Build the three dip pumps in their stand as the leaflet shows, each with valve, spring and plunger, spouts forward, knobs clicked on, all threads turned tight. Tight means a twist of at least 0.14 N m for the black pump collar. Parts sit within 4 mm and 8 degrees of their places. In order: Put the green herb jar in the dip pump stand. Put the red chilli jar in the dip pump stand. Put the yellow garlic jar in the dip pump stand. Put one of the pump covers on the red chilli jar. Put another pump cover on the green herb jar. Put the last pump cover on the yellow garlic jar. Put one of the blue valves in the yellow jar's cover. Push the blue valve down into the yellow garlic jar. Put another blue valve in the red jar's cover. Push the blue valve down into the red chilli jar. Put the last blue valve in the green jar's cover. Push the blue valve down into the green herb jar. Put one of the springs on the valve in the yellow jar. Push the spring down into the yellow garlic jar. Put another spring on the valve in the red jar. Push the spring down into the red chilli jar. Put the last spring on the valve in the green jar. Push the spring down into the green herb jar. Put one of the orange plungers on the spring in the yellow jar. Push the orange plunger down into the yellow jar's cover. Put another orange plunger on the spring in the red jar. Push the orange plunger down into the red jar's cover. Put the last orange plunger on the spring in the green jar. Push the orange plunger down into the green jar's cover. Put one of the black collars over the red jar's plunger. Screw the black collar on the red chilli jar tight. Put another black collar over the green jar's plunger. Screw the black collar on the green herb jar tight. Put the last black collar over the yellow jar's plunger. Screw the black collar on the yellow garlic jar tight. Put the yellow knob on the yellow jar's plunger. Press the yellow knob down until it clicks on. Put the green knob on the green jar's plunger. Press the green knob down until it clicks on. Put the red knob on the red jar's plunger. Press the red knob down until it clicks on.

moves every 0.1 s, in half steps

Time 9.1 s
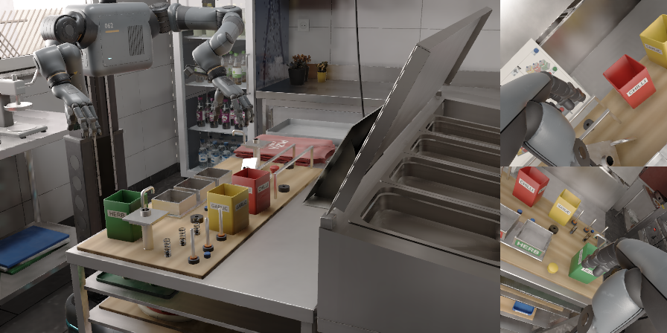C518 R376597650500600500578500438096t517487622i529606624m506607625r482607621e351605730 L481600687500600499422500563096t517513622i529394623m506393625r482393621e482530788

hold
B499500497
B495500489
B490500477
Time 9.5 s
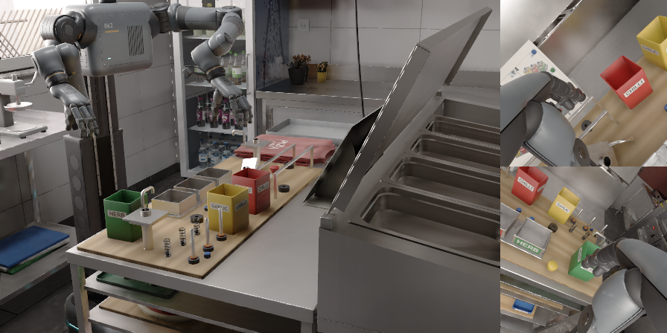C518 R373597651500600500577500437096t517487622i529606623m506607625r482607621e350605731 L479601686499600500423500564096t517513622i529394623m506393625r482393621e481530787

L494498500 B486500464
R490498501 B482501453
B478501444
L496498499 B474502438
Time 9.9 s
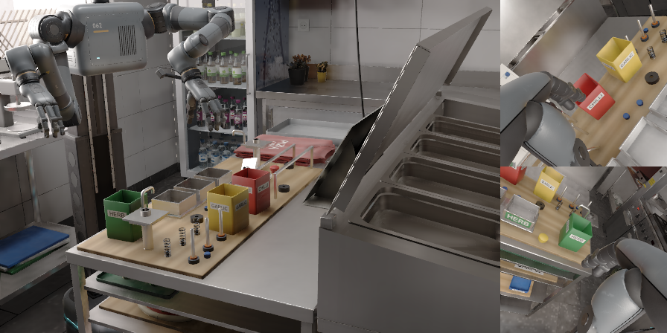C518 R346597656500600500567500426096t517487622i529606623m506607625r482607621e337605738 L456601675500600500434500575096t517513622i529394623m506393625r482393621e474530776

B472502432
L498498503 B470502427
R498498503 B468502425
B467502422
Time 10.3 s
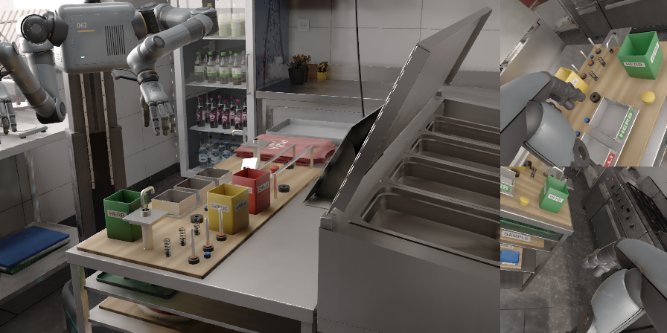C518 R308597673500600500549500413096t517487622i529606623m506607625r482607621e318605754 L419601667500600500452500588096t517513622i529394623m506393625r482393621e460530762

B468503421
B469503423
B470502428
B472502436
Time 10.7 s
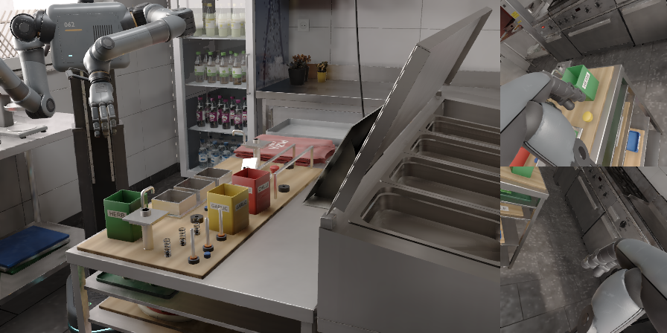C518 R273597698500600500528500404096t517487622i529606623m506607625r482607621e301605775 L380600667500600500473500596096t517513622i529394623m506393625r482393621e441530749

B474502440
R504500501 B478502447
B482501457
R502500496 L502502498 B486501468
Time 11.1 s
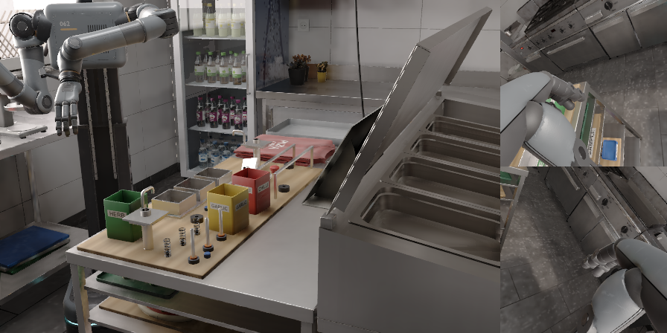C518 R254597719500600500513500401096t517487622i529606623m506607625r482607621e293605792 L355600672500600500488500599096t517513622i529394623m506393625r482393621e427530744

R504500494 B490501478
L506502496 B495501488
R506500496 L506502498 B502501495
B511500495
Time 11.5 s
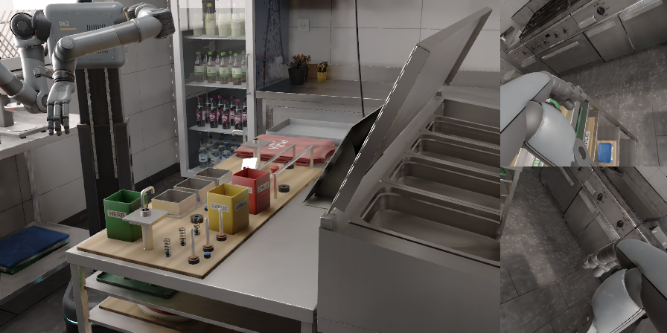C518 R252597723500600499510499401096t517487622i529606623m506607625r482607621e292605797 L351600673500600499491500600096t517513622i529394623m506393625r482393621e424530743

L502502496 B521500489
B531500481
B540499475
R496504494 L496504492 B547499471
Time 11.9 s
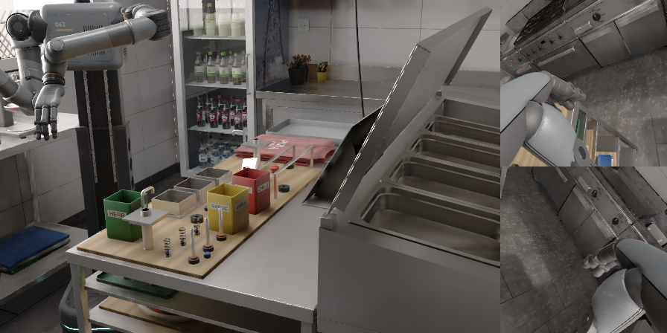C518 R248597713500600500505500400096t517487622i529606623m506607625r482607621e292605786 L345600658499600500496500600096t517513622i529394623m506393625r482393621e421530727

B554498469
B559498468
B563498466
B565498467
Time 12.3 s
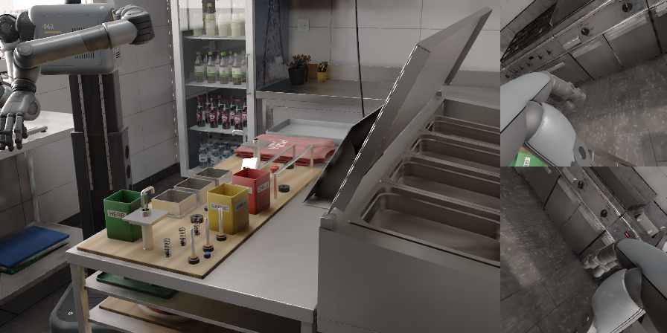C518 R239597696500600500496500400096t517487622i529606623m506607625r482607621e289605766 L330600632499600500505500600096t517513622i529394623m506393625r482393621e413530695

B565498466
B563498467
B561498469
B556498472
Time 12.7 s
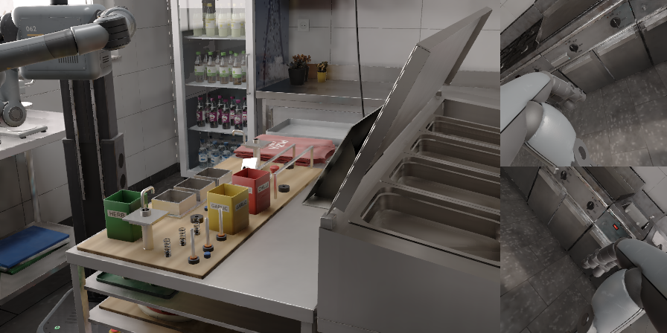C518 R228597678500600500486500401096t517487622i529606623m506607625r482607621e285605743 L312601606500600500515500599096t517513622i529394623m506393625r482393621e401530661

B549498475
B542498480
B534499485
L503496505 B524499491
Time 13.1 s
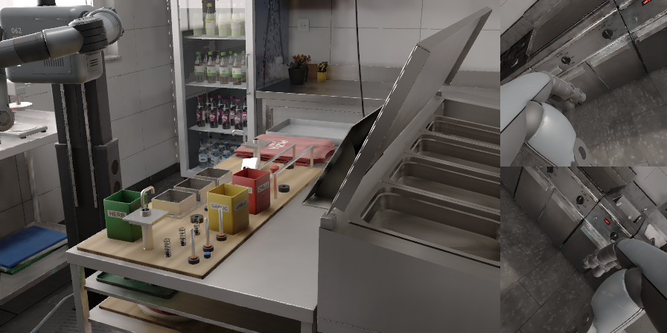C518 R220598668500600500480500402096t517487622i529606623m506607625r482607621e281605728 L300601591500600500521500598096t517513622i529394623m506393625r482393621e391530638

B513499495
hold
R504496507 B500499506
B500499514
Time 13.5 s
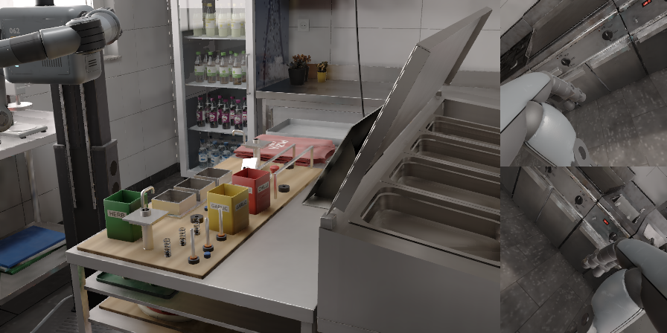C518 R220597667500600500481500402096t517487622i529606623m506607625r482607621e280605725 L300600590500600500521500598096t517513622i529394623m506393625r482393621e390530635

B502499523
B503499531
L502504493 B503499538
R503500495 L503502497 B503499545
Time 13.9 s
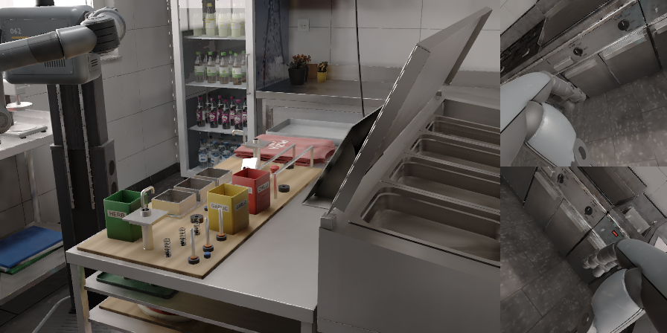C518 R228598654500600500490500400096t517487622i529606623m506607625r482607621e281605720 L315601585500600500511500599096t517513622i529394623m506393625r482393621e398530639

B504499551
B504499557
L502498502 B504499563
B505500568
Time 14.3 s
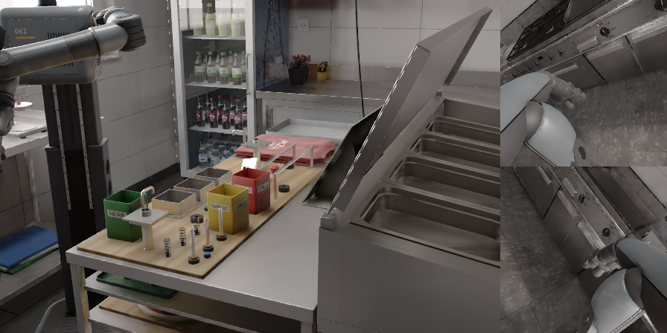C518 R244597635500600500507500400096t517487622i529606623m506607625r482607621e285605709 L342600583500600500494500600096t517513622i529394623m506393625r482393621e414530649

B506500573
B506500577
L502500500 B506500580
R502498502 B507500583
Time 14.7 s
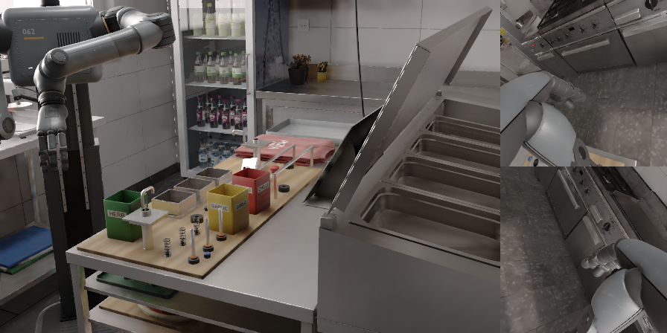C518 R270597614500600500530500405096t517487622i529606623m506607625r482607621e293605697 L378600586500600500471500596096t517513622i529394623m506393625r482393621e433530667

L502500502 B507500585
B507500587
B506500587
B506500586
